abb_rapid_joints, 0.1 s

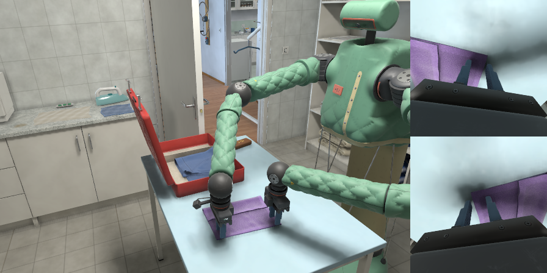R joints 87 -4 -114 57 -81 70 65, 881 210 30, -1 -5 -100, -9 -99 5, 33. L joints 61 53 -81 115 70 -82 56, 659 230 30, 0 -5 -100, 8 100 -5, 33. Torso joints 725. Base. Camera 1218 1010 808, -31 -86 -41, -93 36 -4
T_ROB_R: MoveAbsJ [86.5,-4.3,-114.0,56.7,-81.1,70.5,65.3], vmax, fine, tool0;
T_ROB_R: g_MoveTo 32.8;
T_ROB_L: MoveAbsJ [61.0,53.4,-80.8,115.0,69.6,-81.6,56.4], vmax, fine, tool0;
T_ROB_L: g_MoveTo 33.3;
Set_torso [724.8];
Set_base [0.0,0.0,0.0];

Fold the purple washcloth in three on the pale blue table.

T_ROB_R: MoveAbsJ [85.9,-4.6,-114.3,56.2,-81.5,70.0,65.2], vmax, fine, tool0;
T_ROB_L: MoveAbsJ [60.4,53.4,-80.9,114.5,69.1,-80.9,56.0], vmax, fine, tool0;
